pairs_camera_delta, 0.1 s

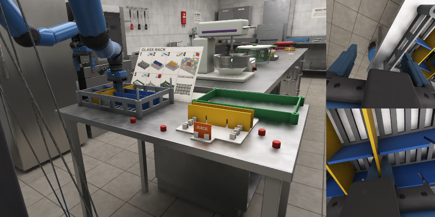R -226 -71 1153, 5 95 31, 82 14 -56, 8. L -435 -223 1254, 5 95 31, 94 6 -34, 94. Base. Camera 327, -5 -95 -31

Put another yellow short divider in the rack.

R: position x=+0 y=+7 z=+2 rotation rx=+0.1 ry=+0.0 rz=+0.0 grip=-2 | L: position x=+0 y=+0 z=-1 | base forward=+0 left=+0 turn_left=+0.0
